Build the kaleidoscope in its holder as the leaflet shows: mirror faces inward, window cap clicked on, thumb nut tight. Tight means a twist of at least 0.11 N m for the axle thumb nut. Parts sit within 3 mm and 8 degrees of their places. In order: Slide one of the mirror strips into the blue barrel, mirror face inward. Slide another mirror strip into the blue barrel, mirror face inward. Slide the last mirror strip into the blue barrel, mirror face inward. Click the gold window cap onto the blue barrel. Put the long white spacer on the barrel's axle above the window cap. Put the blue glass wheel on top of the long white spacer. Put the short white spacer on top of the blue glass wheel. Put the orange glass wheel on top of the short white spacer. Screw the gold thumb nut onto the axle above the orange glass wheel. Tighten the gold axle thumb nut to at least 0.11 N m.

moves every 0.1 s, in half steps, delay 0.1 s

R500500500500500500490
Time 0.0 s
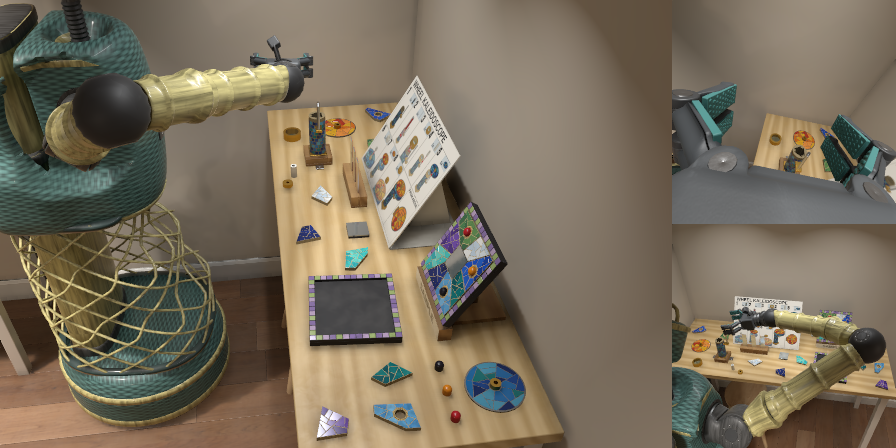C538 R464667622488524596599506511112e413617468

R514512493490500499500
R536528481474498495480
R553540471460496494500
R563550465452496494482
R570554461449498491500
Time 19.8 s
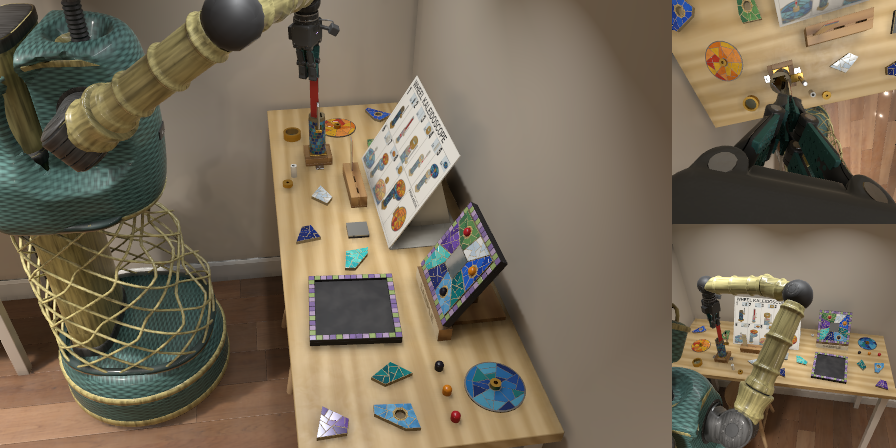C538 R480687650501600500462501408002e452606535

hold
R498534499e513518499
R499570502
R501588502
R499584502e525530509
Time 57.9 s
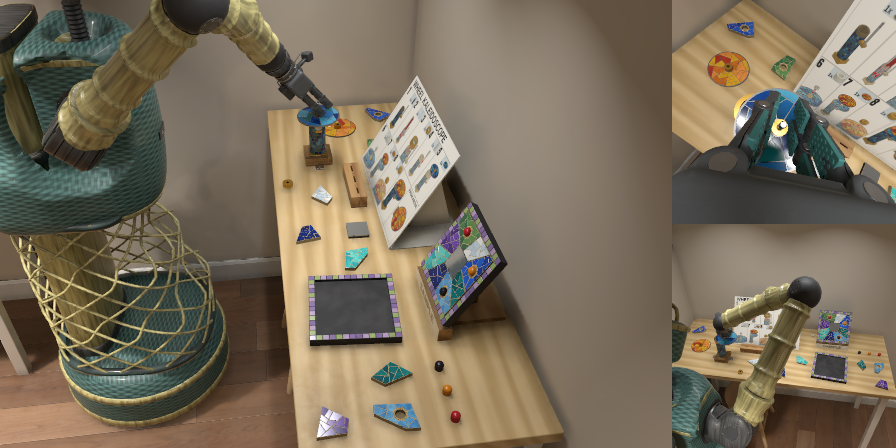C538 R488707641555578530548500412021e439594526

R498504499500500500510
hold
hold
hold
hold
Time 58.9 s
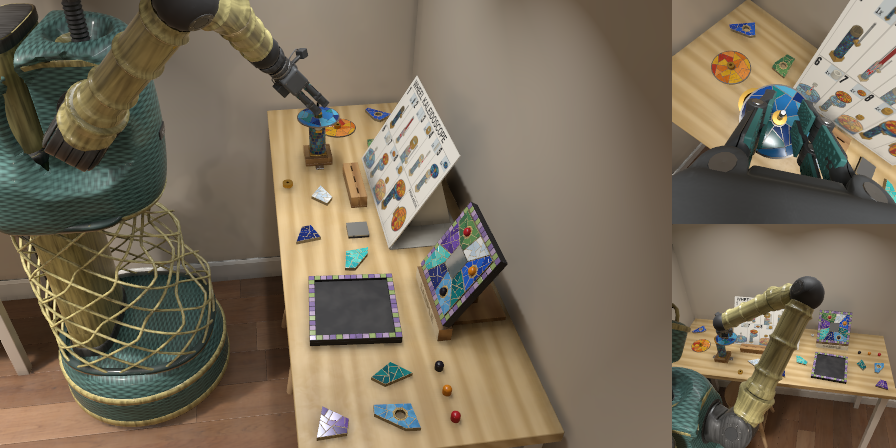C538 R484702638555578530548500412032e434591523

R509492434499504502500e469506436
R529508421499506502500e479518432
R544520410498510501500e485528432
R555526403497512503500e487532432
R557528401497512503500e488534435
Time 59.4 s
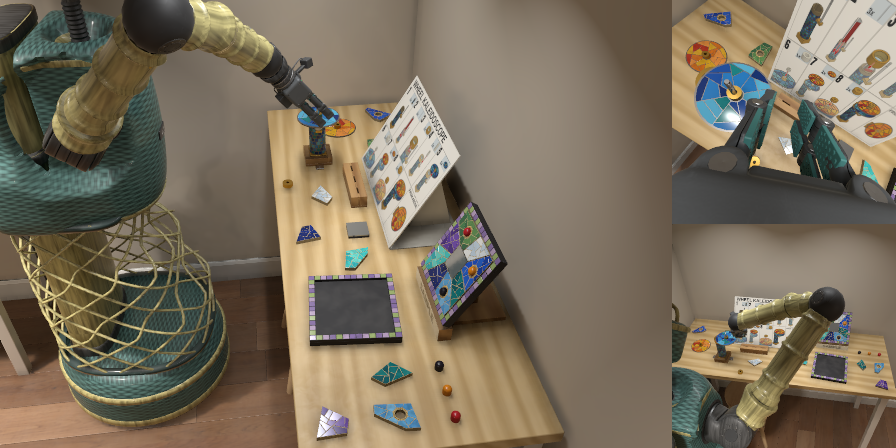C538 R490702617556579527543500410031e427594505

R558528399498514501500e487534439
R556530399498514501500e486534443
R555530401499512504500e485534446
R558528399499514504500e484532450
R558528399497514503500e487532455
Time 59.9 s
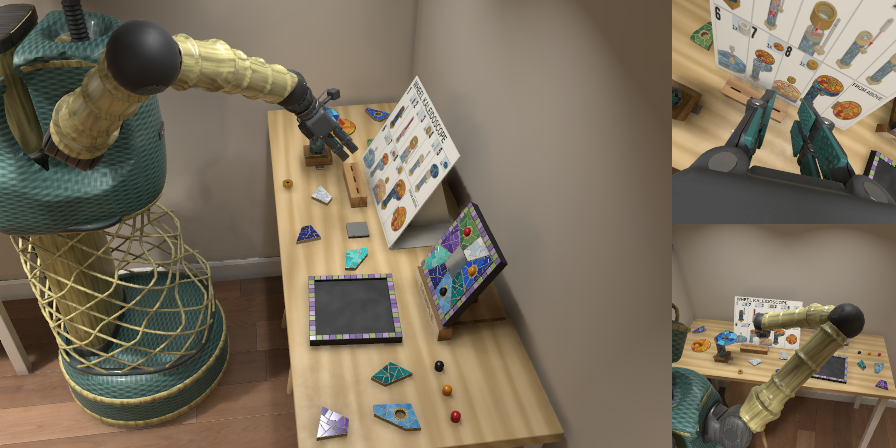C538 R506711589556581520532501405031e423604487

R557528401498512501500e488532460
R558528399498514501500e489532462
R556528399497514503500e490530466
R556528399497514503500e494530469
R557528401499512502500e495530474
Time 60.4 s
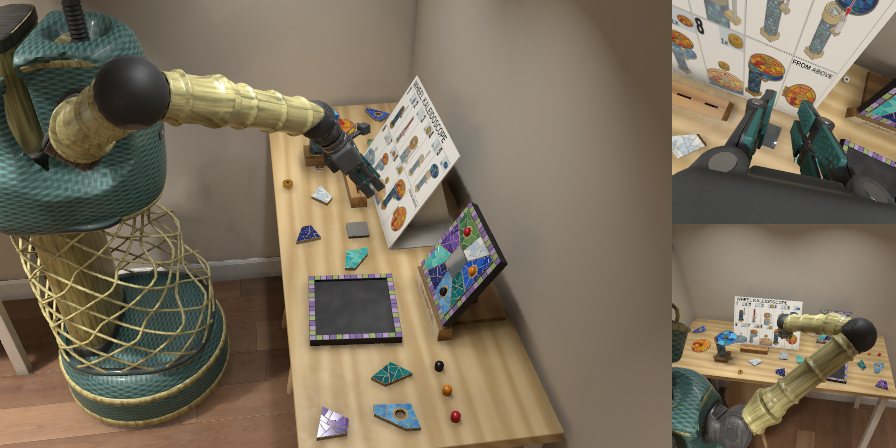C538 R522719560555583512520500402031e419613475

R557528403499512502500e499528479
R563532411498512501500e512528487
R567536425498510501500e523528498
R568536448e535526509
R563532471e539522517
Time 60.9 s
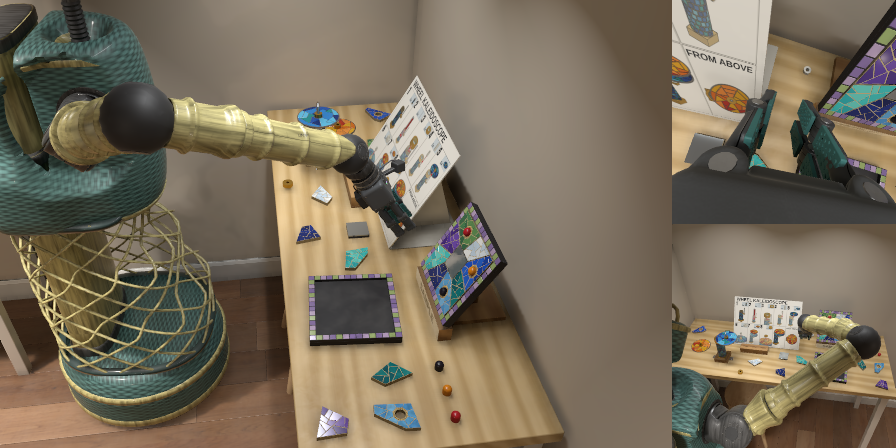C538 R539728536554584506511500401031e421622470

R551522489e536516520
R535516501501502498500e528510518
R519506505e518504511
Re505502503
hold
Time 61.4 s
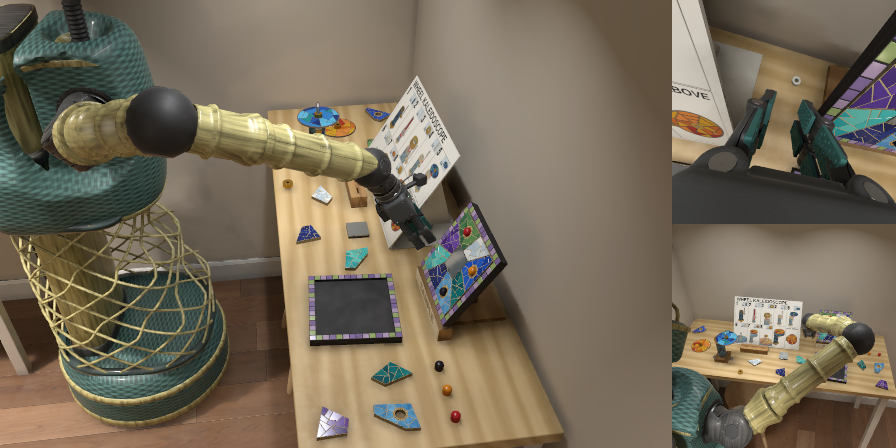C538 R549733534554584506510500400032e429626474

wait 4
R499498502
hold
hold
R522510504
R545524508
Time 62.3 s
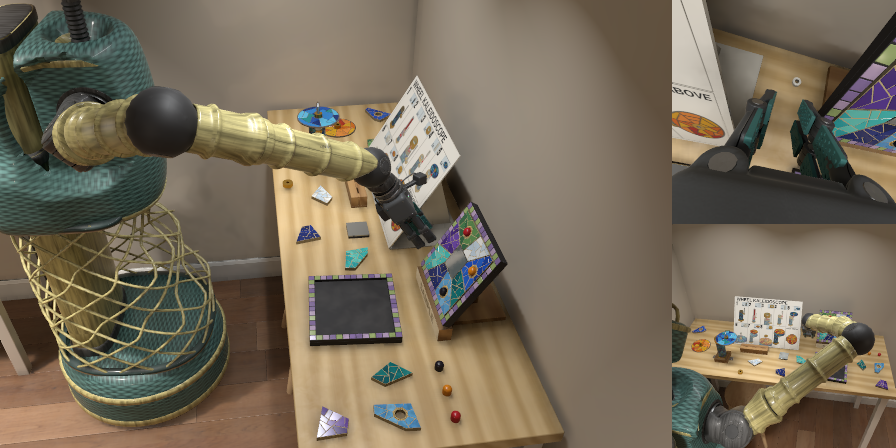C538 R549733534554584506510500400032e429626474

R555532510
R554530508e546526529
R552526507498500499500e545530526
R552526507
R548526506
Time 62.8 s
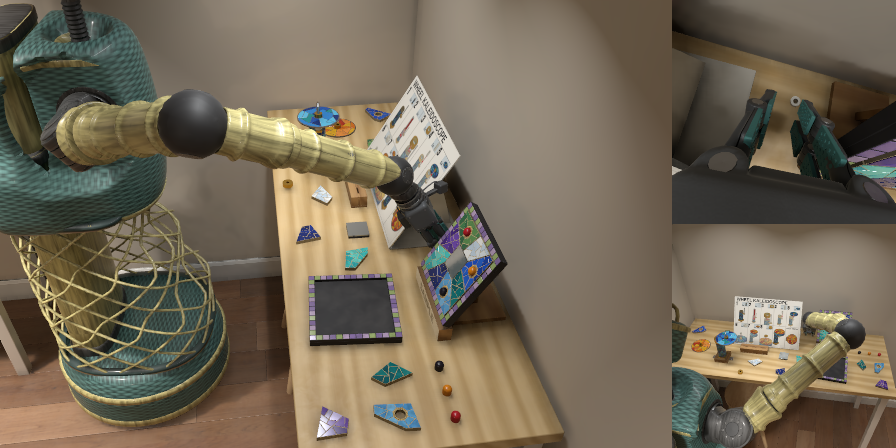C538 R563740536554584505510500400031e441632482

R542520507
R532514504
R524512504501500498540
R512506503501500498540
R504502501500500500539
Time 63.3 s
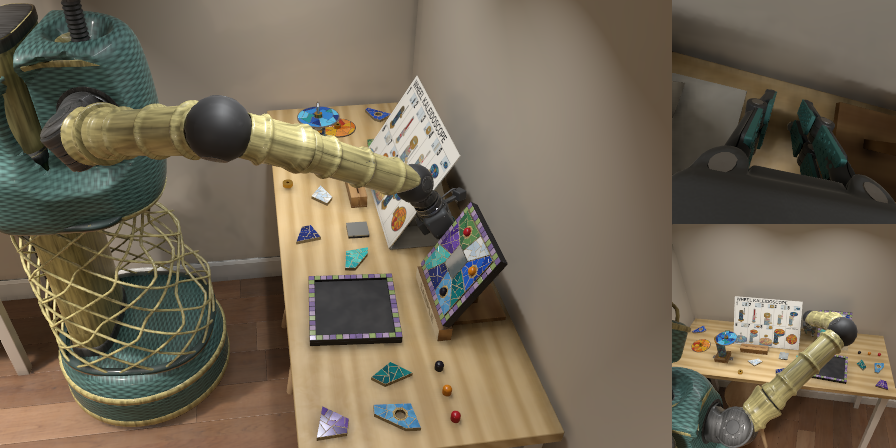C538 R574746537554584505510500400034e449637489

R500498500
hold
hold
hold
R499506502
R499512502
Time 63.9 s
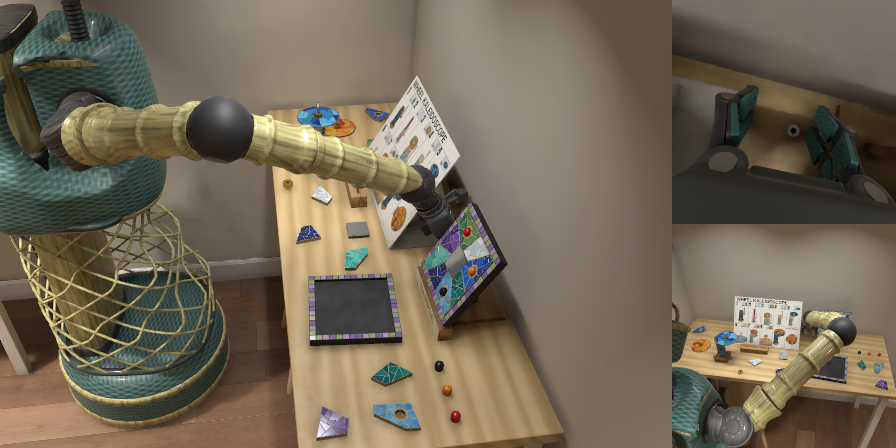C538 R574747537554584505510500400073e450638489

R500516500
R500514500e502510499
hold
hold
hold
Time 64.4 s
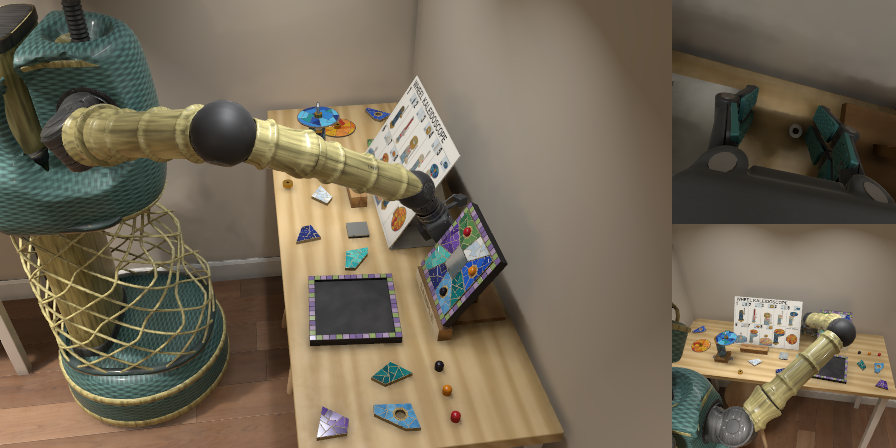C538 R575750537554584505510500400073e450640489

R498500501500500500460
R499500502500500500460
R500500500500500500460
R499498502500500500460
R499502502500500500466
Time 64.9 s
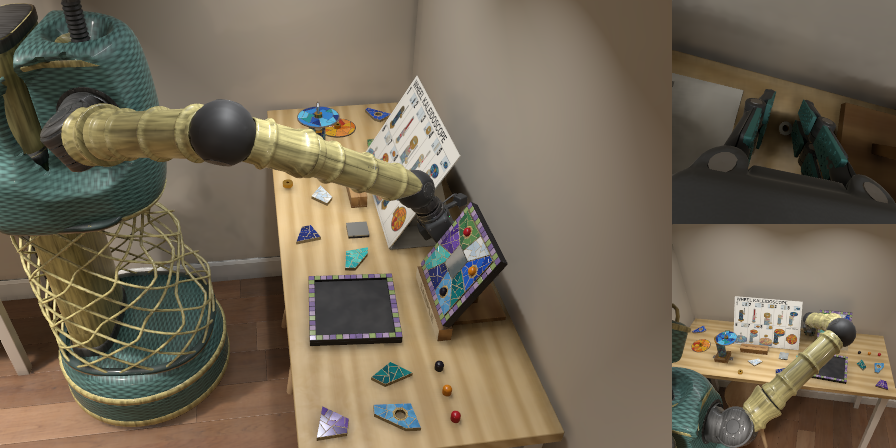C538 R574750537554584505510500400026e450639489

hold
hold
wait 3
R490482499
R478464498
R456452495e462468471
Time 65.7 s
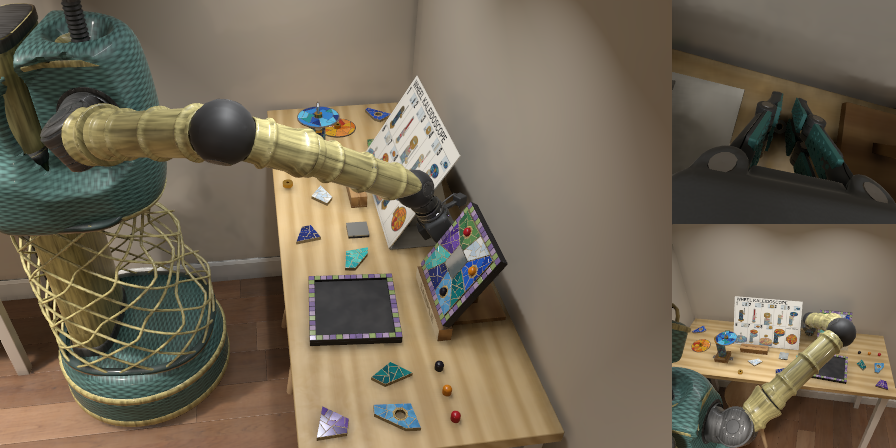C538 R574749537554584505510500400016e450638489

R436454493e450464462
R426454491e439460457
R422452492e435462456
R418450497e433466457
R417450507499498502500e434466462
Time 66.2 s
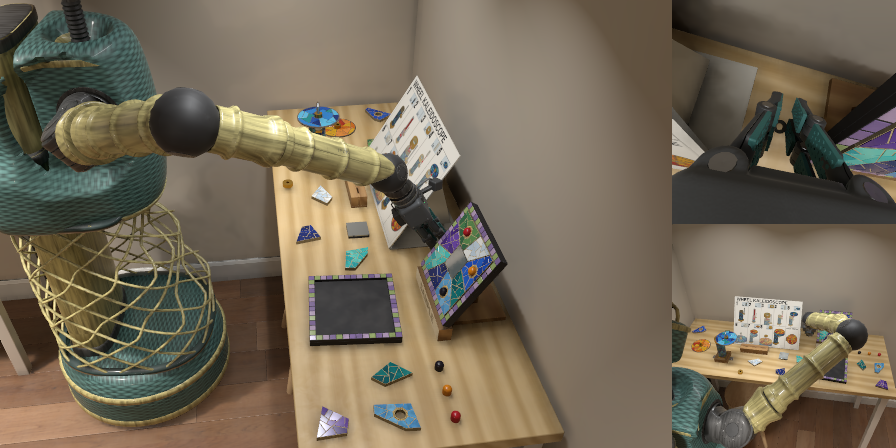C538 R557736535555584505510500400016e435628479

R420450530499496502500e446466476
R425450557499492502500e459464491
R428450576499490502500e468462502
R428452584499490502500e477462510
R430452591499488502500e483460518
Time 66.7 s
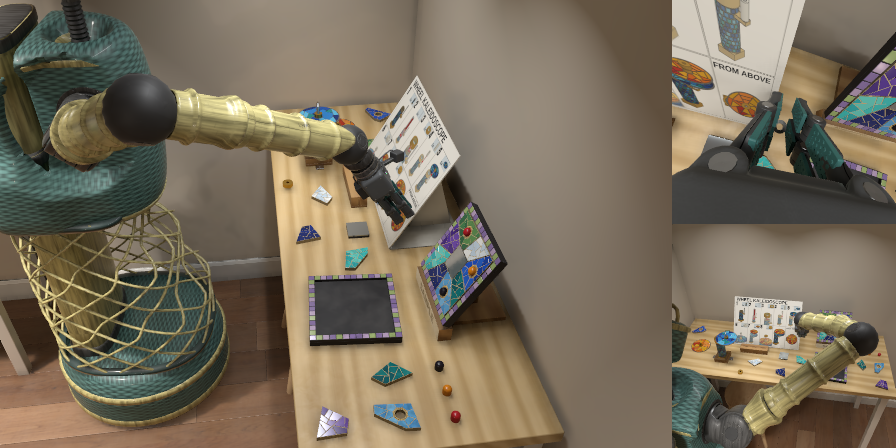C538 R535722545554584508515500401016e421618473

R435456597500488500500e491462525
R442460603502488501500e500462533
R447462606501488502500e508460541
R450466609499486502500e514462549
R456468610500486500500e519462555
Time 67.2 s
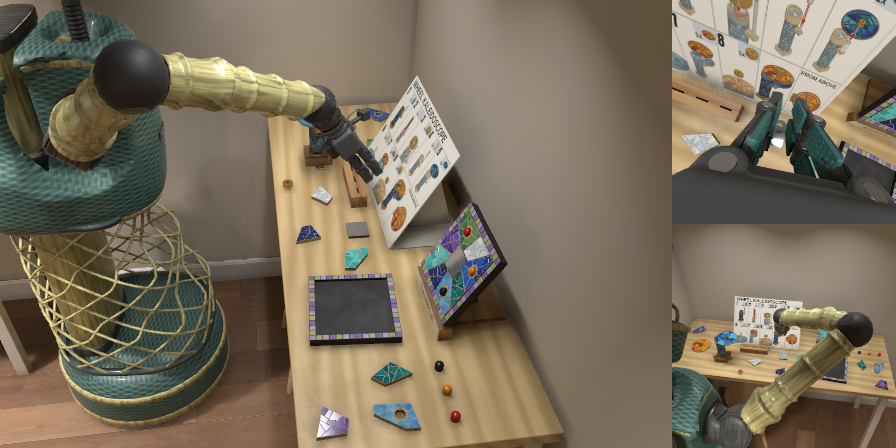C538 R518711571553584514525500403016e419607481

R458470613502486501500e520464559
R458468611502486501500e519466561
R458470611500486500500e519468563
R458470611500486500500e519468567
R456472610502488501500e517468569
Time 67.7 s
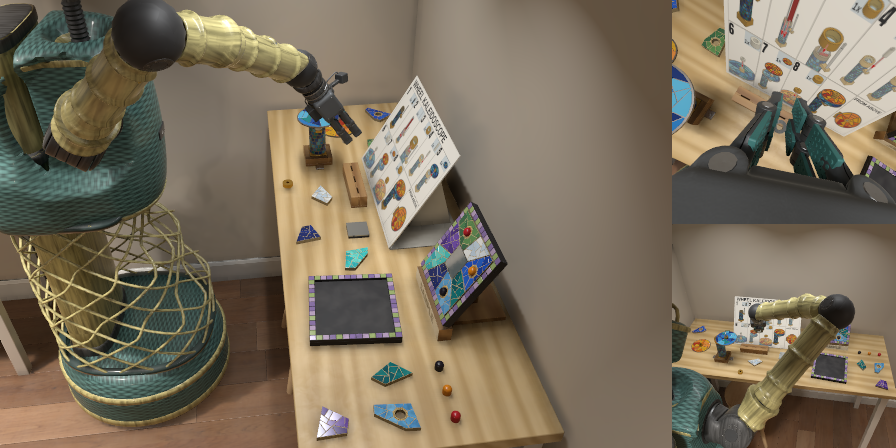C538 R506702602551584520537499407016e425597498

R454472610502490501500e516468572
R453476606500492500500e513470576
R455482598e509472575
R462486583502498501500
R469490564
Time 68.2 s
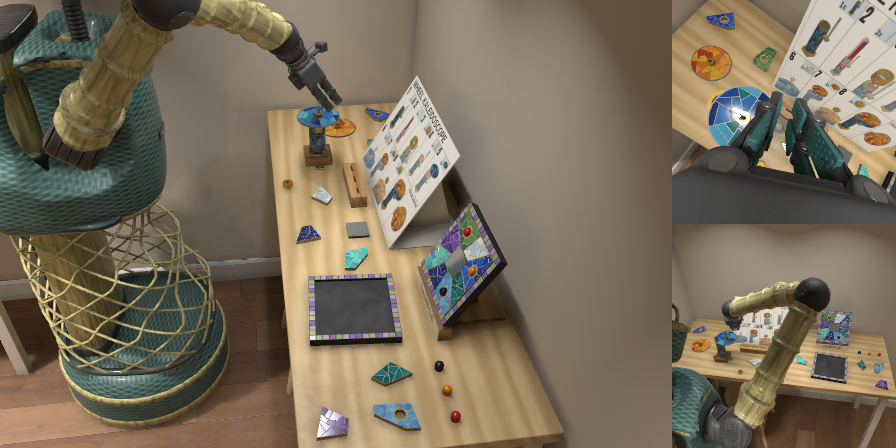C538 R493696631549584523544499410016e428588520

R479498542
R487506526
R493506511
R498502501
hold
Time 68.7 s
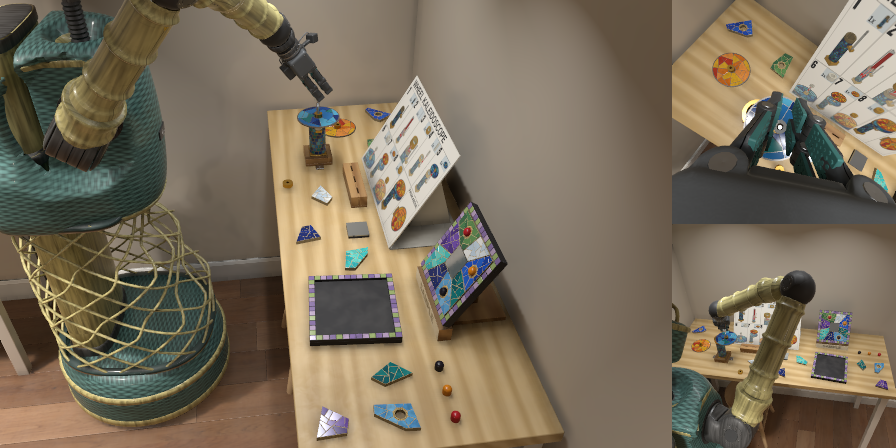C538 R488696642549584524544500410016e429584530

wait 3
R500500500
hold
hold
R501506498
R501512496
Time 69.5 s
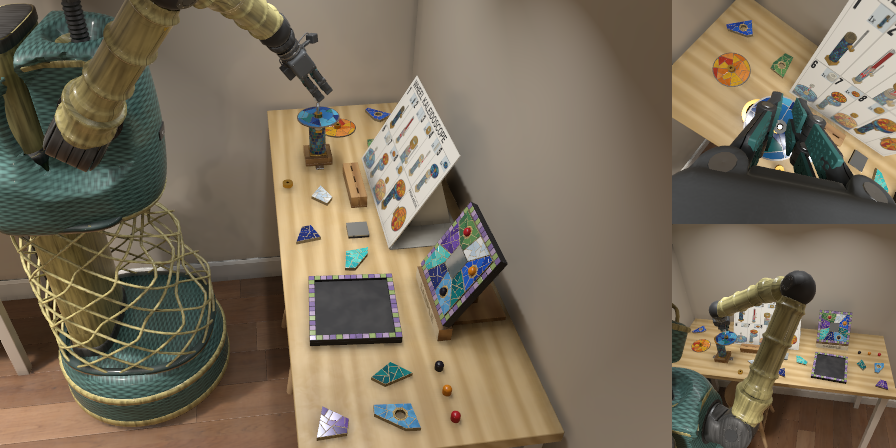C538 R488696642549584524545500410016e429584530

R502514499
R500512500
hold
R500502500
hold
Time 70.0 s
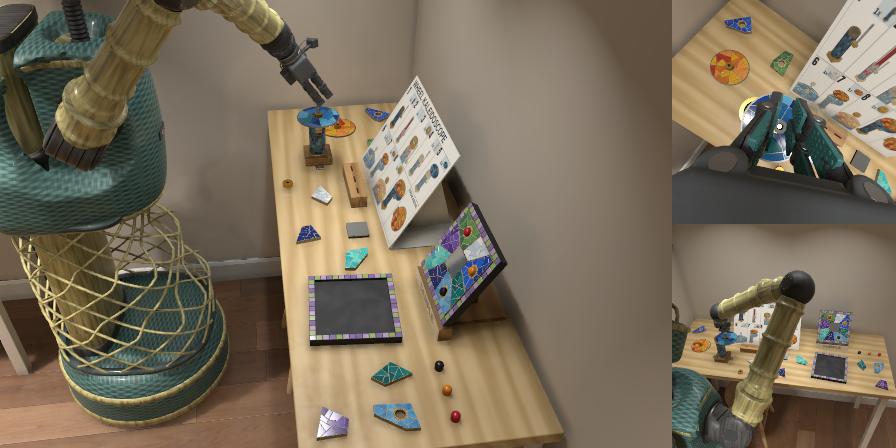C538 R488699641549584524545500410016e430585530

hold
R499518502e514508504
R499536502
R502538501
R500524500
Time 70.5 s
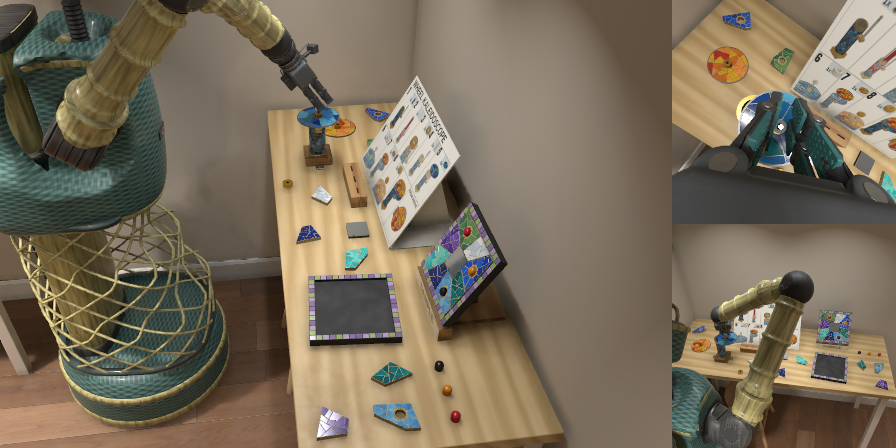C538 R489704641549584524545500410016e432586532

R498510499
R498504499500500500511
hold
hold
hold
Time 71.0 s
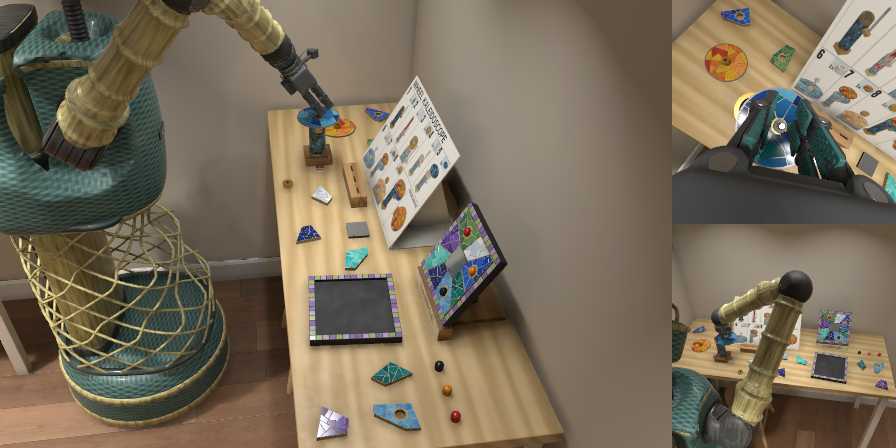C538 R488706641549584524544500410027e434587533

hold
hold
R488472497
R478448496500498500500e467482475
R486440515e477486486
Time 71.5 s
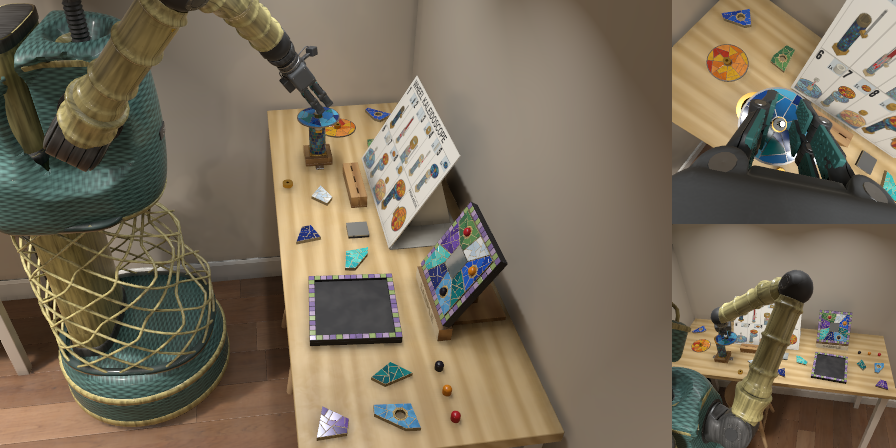C538 R487702641549584524545500410027e432586532

R507450537500498500503
R523468560500494500500
R528488576501488498504
R527516586501480496500e549526556
R527546592503476495503e564540562
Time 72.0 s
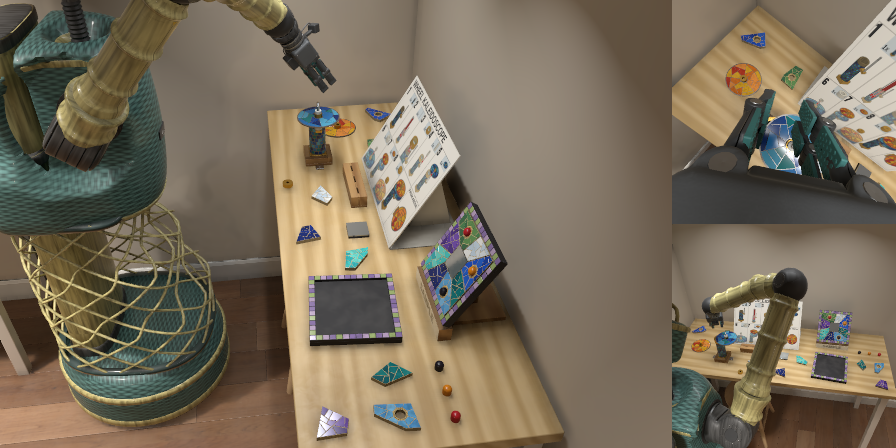C538 R490693655548583528551500414034e432584537

R529568595505476495500e564546573
R526576596503476497500e563552581
R520584588503482497500e559554584
R518592581503490497500e554558587
R515598576e551564588
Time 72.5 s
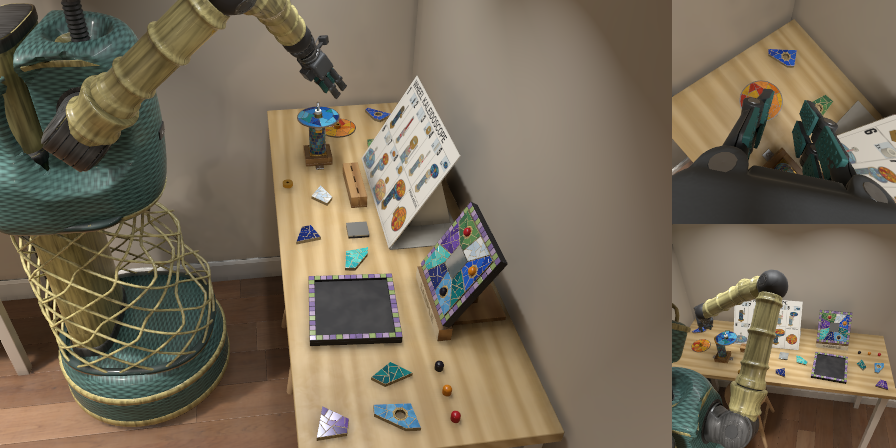C538 R497713680543582538567500426037e449597558

R515598570e546566585
R511588561e539562572
R508574550e530558558
R506556533e523546537
R504542518
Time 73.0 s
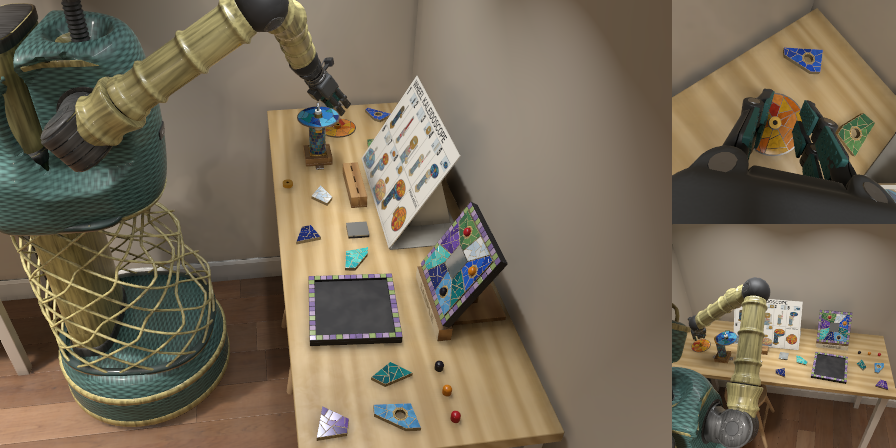C538 R500737697543581539568500426037e460614580

R500522506
hold
hold
hold
R504522499
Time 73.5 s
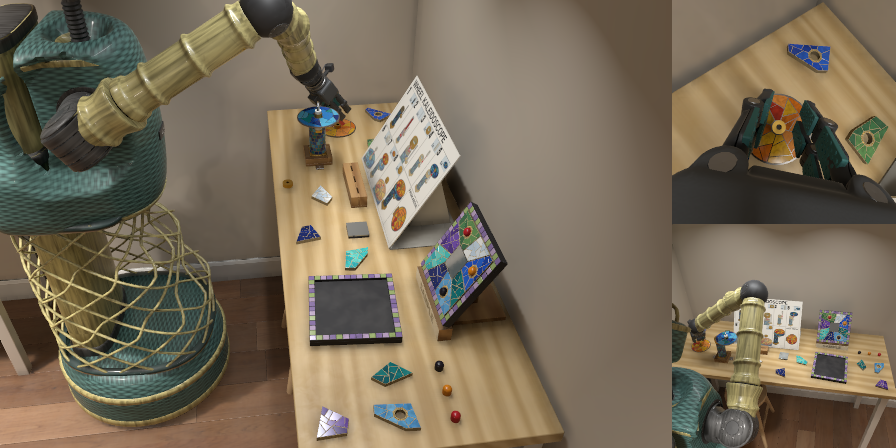C538 R501741698543581539568500426037e462619583

R504542499500500500496
R502542499
R502528499500500500463e513524497
R500512500
hold
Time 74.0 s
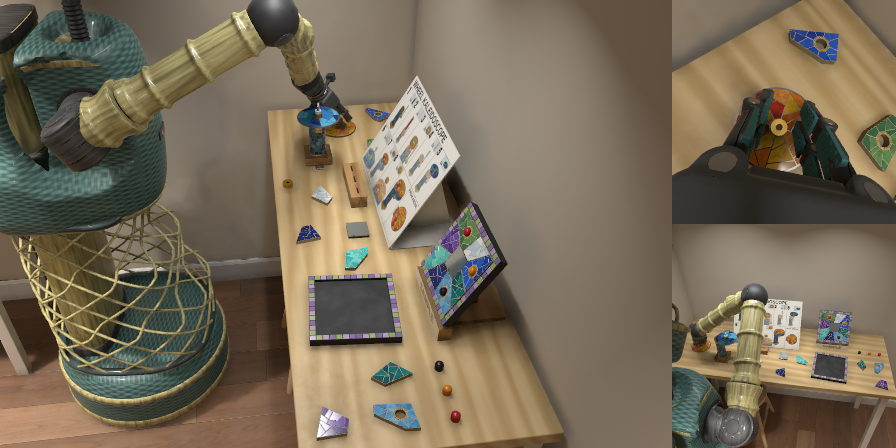C538 R502749698543581539568500426037e465624584

hold
R498500499
hold
R499496498
R498472493500500500500
R498444485
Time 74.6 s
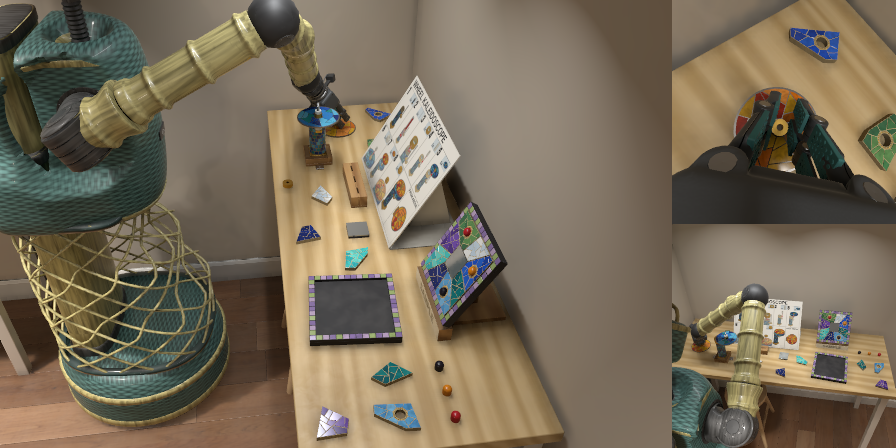C538 R501749698543581539568500426020e465625584

R494420469500504500500e470438463
R489406456500506500500e464430447
R489400449500506500500e458426441
R489396447499506502500e452428438
R489398447499506502500e451434435
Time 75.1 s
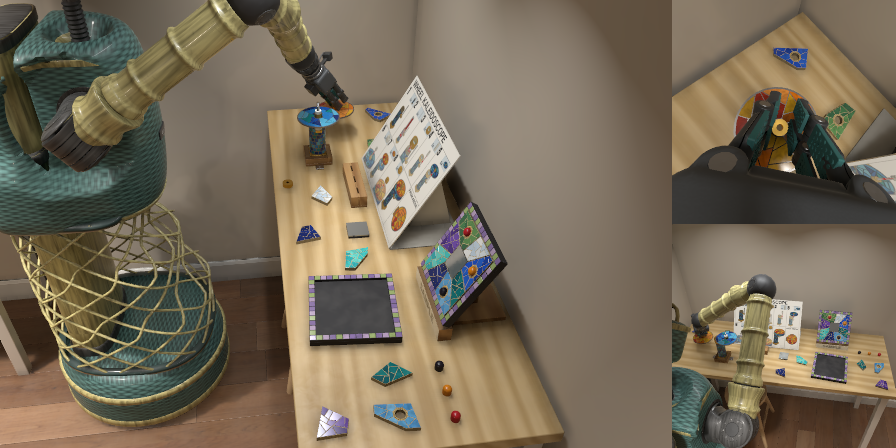C538 R499725687545581538564500424020e457608572

R488402443500508500500e450440431
R487410432498510499500e451446427
R487416424498512501500e448452422
R487422416499514502500e445456417
R485436409500514500500e446464415
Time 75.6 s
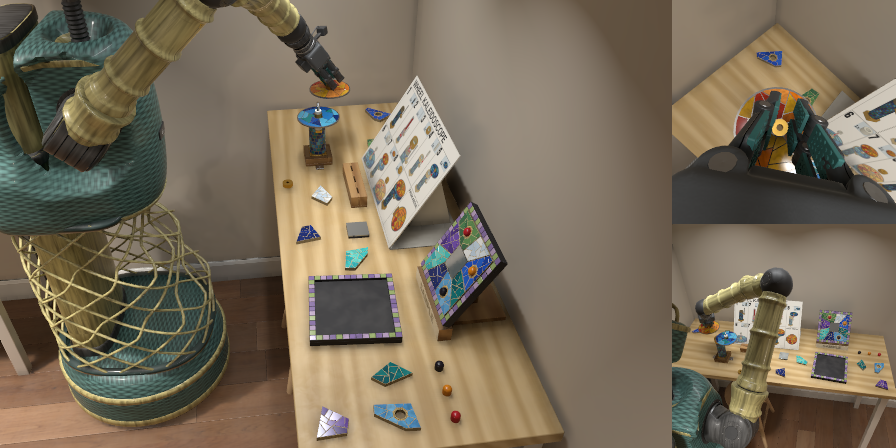C538 R496699669548581534557500418020e443591552

R479458408500512500500e452474417
R476480411498508501500e458484423
R476496425e469492436
R478508441e479498447
R485514461
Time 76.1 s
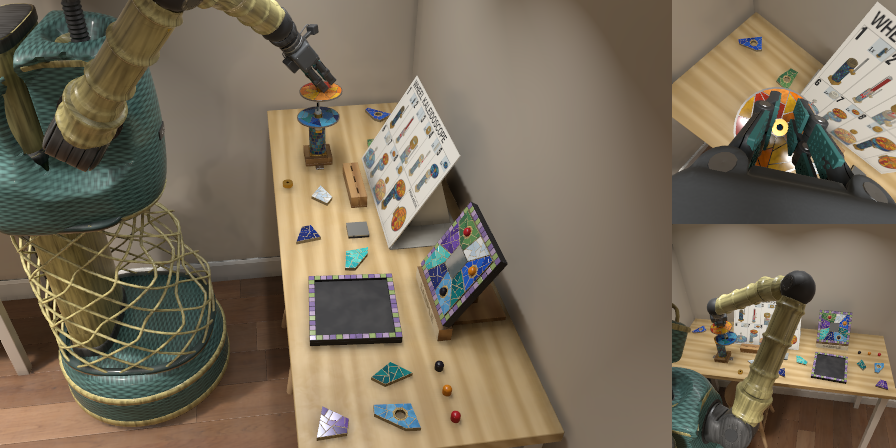C538 R490692646550581530551500414020e430585530

R492514477
R496510491
hold
hold
hold
R500506500
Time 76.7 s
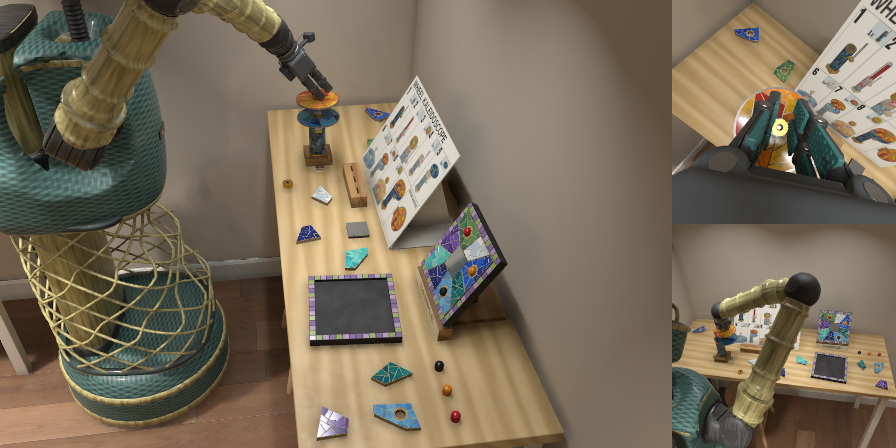C538 R488694641550581529551500414020e429585526

R502512499
R502512499
R500510500
hold
hold
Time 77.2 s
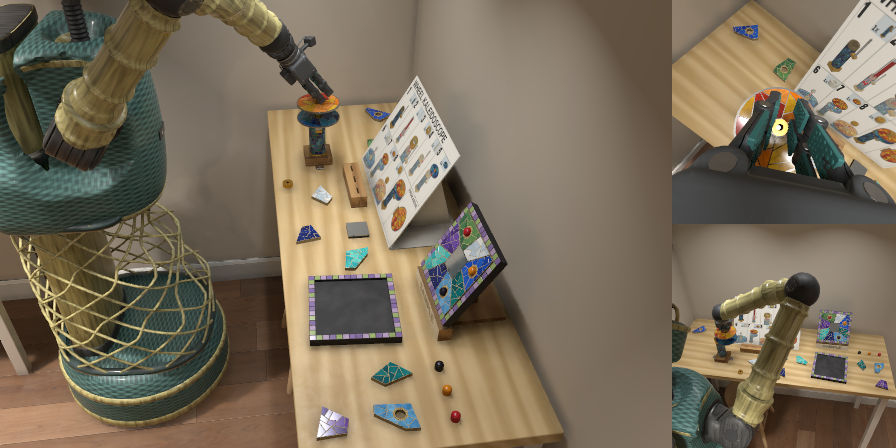C538 R488697641550581530551500414020e430586526

R500500500
hold
R500502500
R498512499
R498524499
R499524502e515510506
R499518502
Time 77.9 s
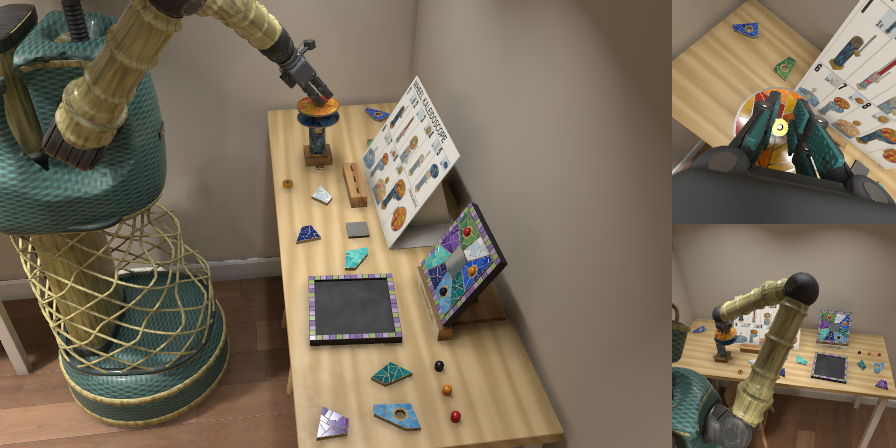C538 R488700641550581530551500414020e431587527

R500508500
R500500500501500498511
hold
hold
R500500500
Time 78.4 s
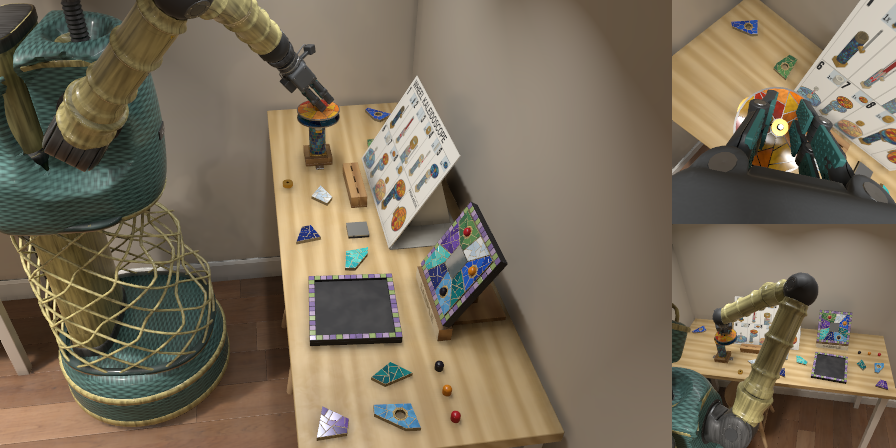C538 R488702641551581530551500414031e433588528

hold
hold
R484482490499502502500
R469468475499504504500
R456472455496508507500e459484460
R453492436492514514503e462490455
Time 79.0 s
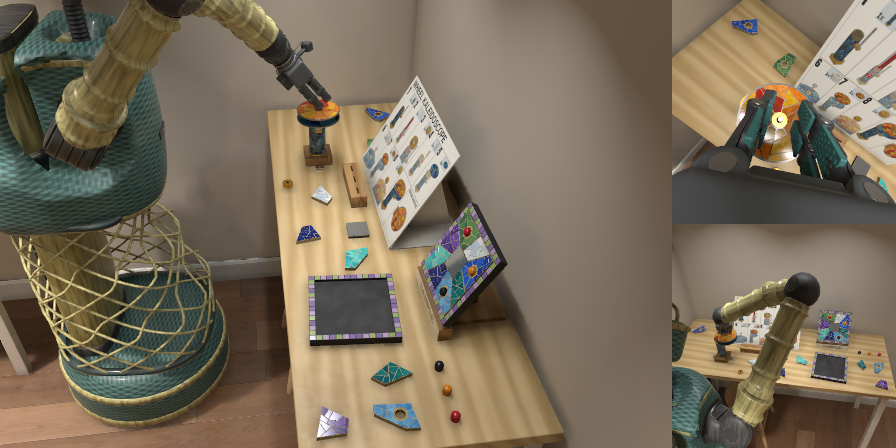C538 R485699639550582529549500413031e429585525

R455514420489522524500e471498455
R458530410488530530500e482506458
R461546419487532532500e499514471
R467560437489530532500e520520489
R474580464492528531500e543524516
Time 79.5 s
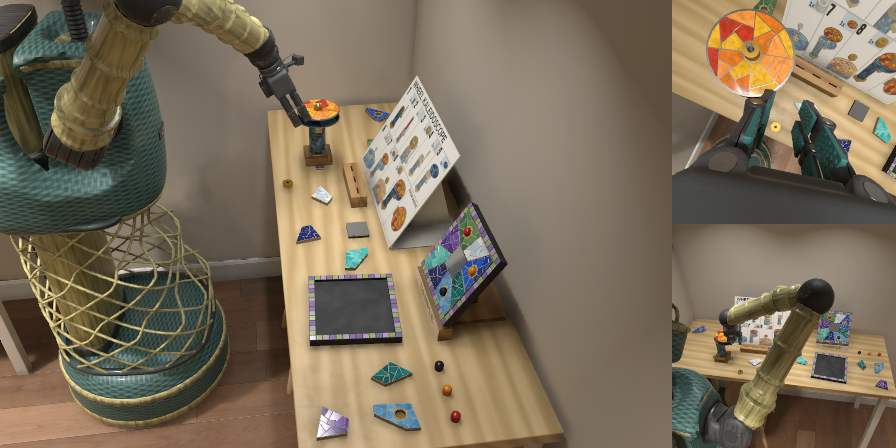C538 R473703617536593512529501404034e422586513

R478596488492528529504e563530542
R482604504494526530500
R483602510497524528500
R483592508498522522500
R486576507499518518500
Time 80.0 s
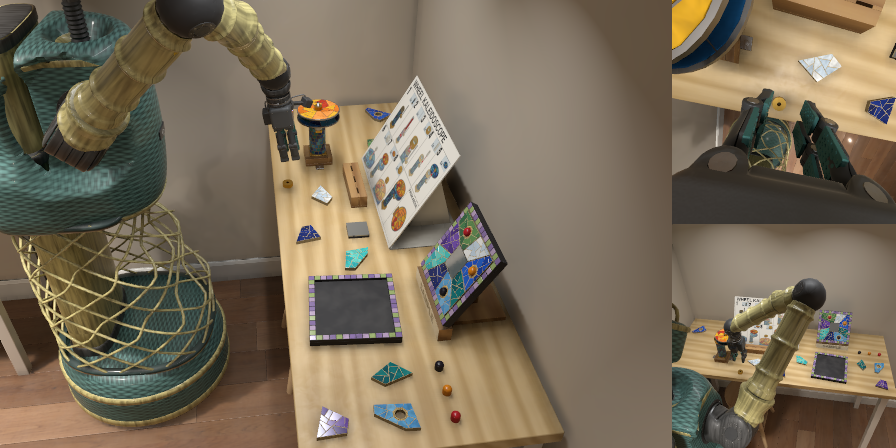C538 R467729614510600500504500400038e438595523

R488556505501510513500e540538513
R496538501500506506500e528528505
R498520499e514514504
Re504502501
hold
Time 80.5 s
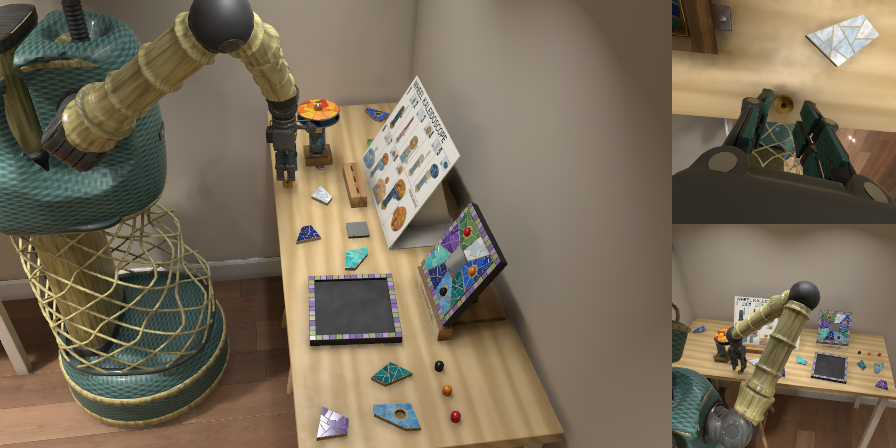C538 R465743614500600500494499400038e448603528

hold
R500524500
R500546500
R502544501502500501500
R502528501502500501462
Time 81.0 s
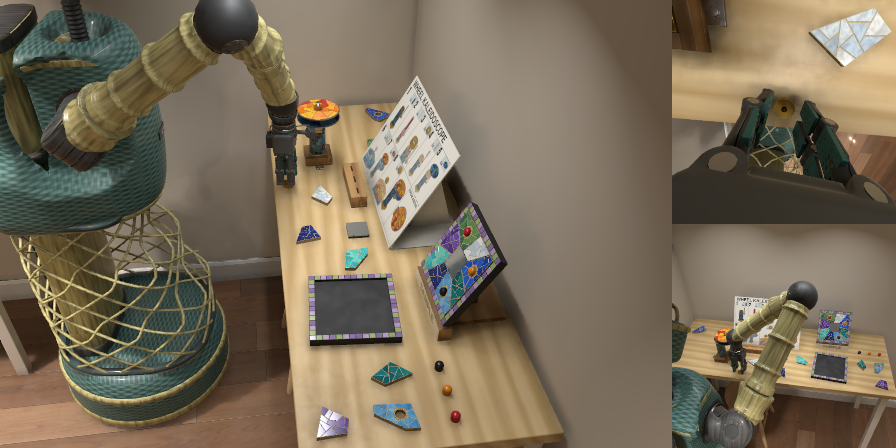C538 R464748614500600499494499400038e451605531

R499514498
hold
hold
R500494500
R505466495500496500500
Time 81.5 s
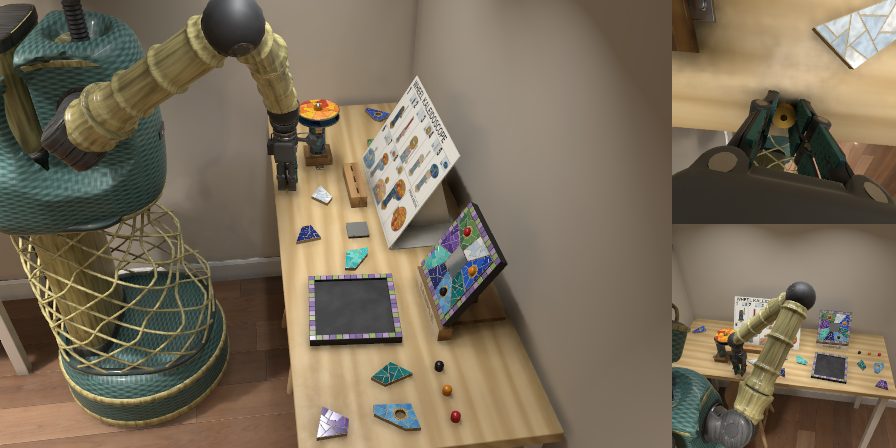C538 R465752614500600500494500400025e453607532

R514436487500490500500
R525410476500482500500e458484425
R536396466498476499500e451488411
R539388463498472499500e449492412
R540388467500472500500e452494423
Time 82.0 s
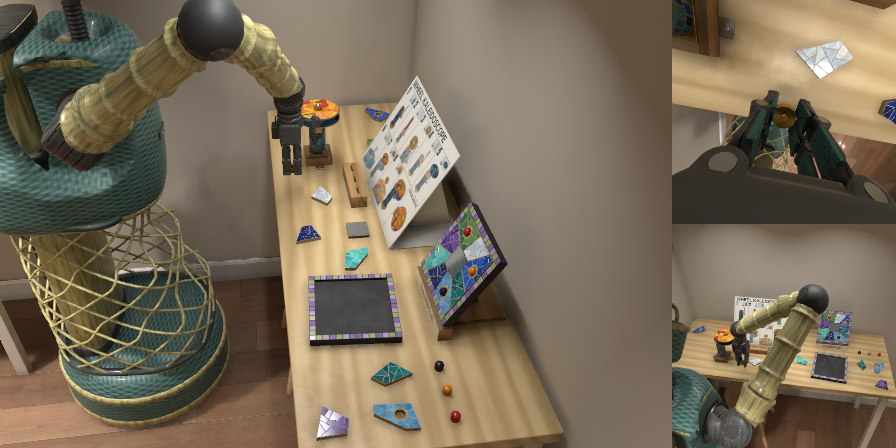C538 R470733609500600500507500400025e443603517

R540392484500466500500e466498448
R537402508498458499500e485500477
R532418544498448499500
R528434574498438499500
R522450595498434499500
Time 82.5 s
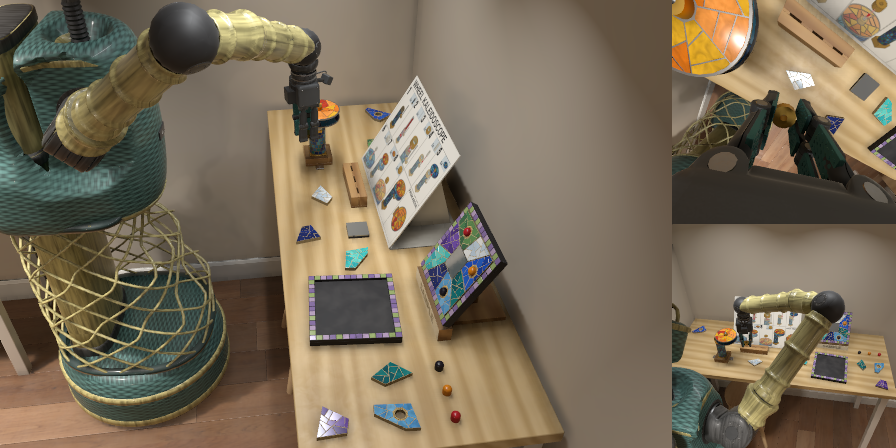C538 R480705609500600501543501410025e437603506

R518460604500438500500
R512472594501456498500e542510567
R507484576501474498500e533508556
R503498550502488501500e520504541
R503506530e510502525
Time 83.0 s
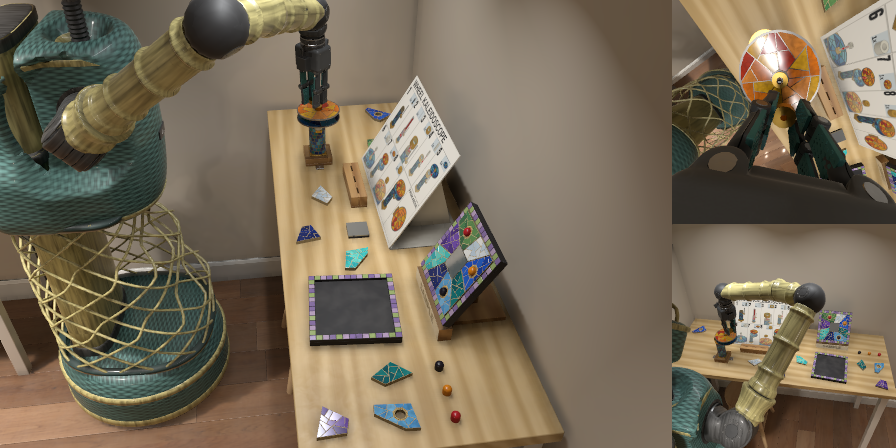C538 R484695633500600499580500439025e447604524

R500506515e505502512
Re501502502
hold
hold
R505504512
